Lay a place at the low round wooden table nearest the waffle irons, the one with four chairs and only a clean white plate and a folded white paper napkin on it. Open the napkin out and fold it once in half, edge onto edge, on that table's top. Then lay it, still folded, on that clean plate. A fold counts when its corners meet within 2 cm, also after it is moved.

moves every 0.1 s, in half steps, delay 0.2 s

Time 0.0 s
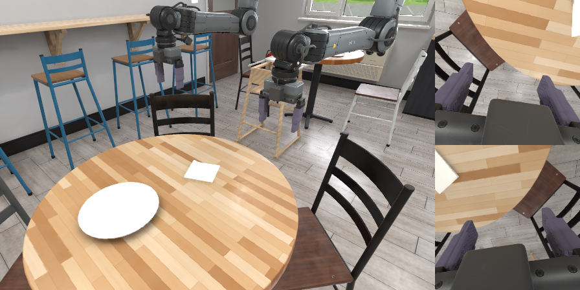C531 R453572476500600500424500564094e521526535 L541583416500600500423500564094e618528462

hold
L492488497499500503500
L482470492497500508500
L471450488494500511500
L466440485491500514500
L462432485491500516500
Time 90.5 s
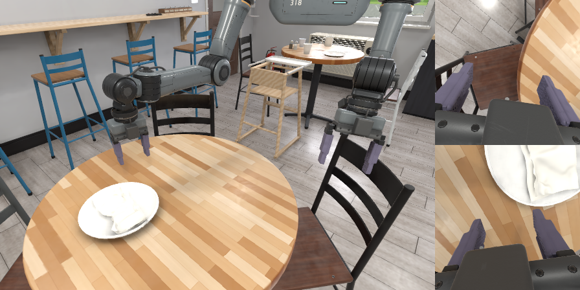C531 R439603413500600499419500442070e497562481 L572590374483595474403489523094e626566462

R553460537e524516538
R532476522502498499500e514508520
R512490508
hold
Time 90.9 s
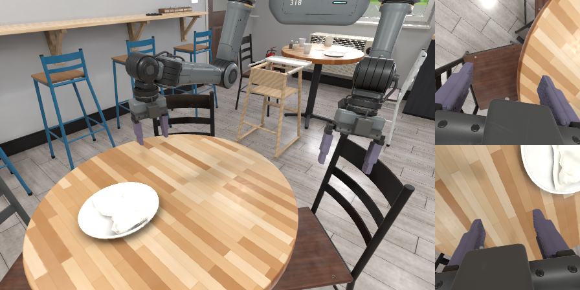C531 R449595421500600500419500441070e502566490 L572590374483595474403489523094e626566462

hold
hold
hold
hold
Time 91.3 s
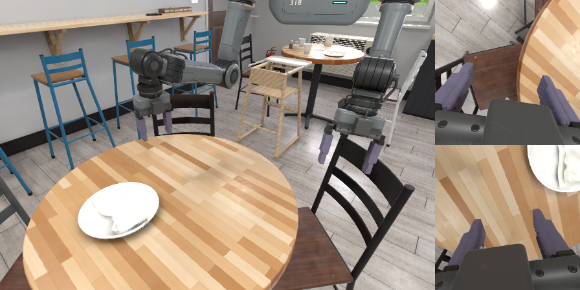C531 R450594421500600500419500441070e502566490 L572590374483595474403489523094e626566462

hold
hold
hold
hold
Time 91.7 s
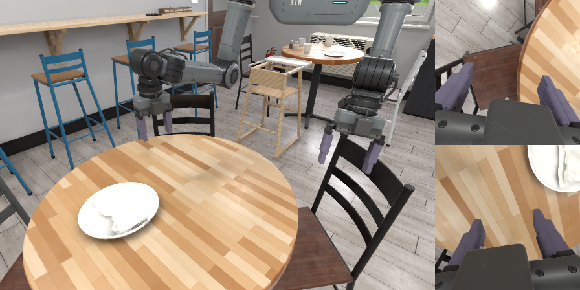C531 R450594421500600500419500441070e502566490 L572590374483595474403489523094e626566462

hold
hold
hold
hold
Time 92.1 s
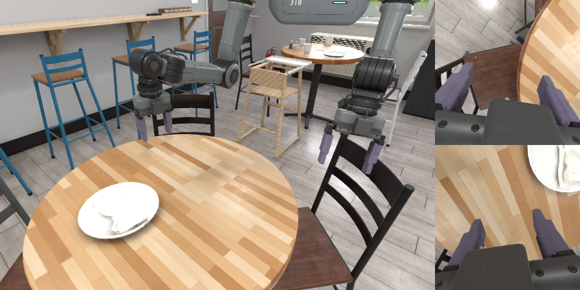C531 R450594421500600500419500441070e502566490 L572590374483595474403489523094e626566462

done
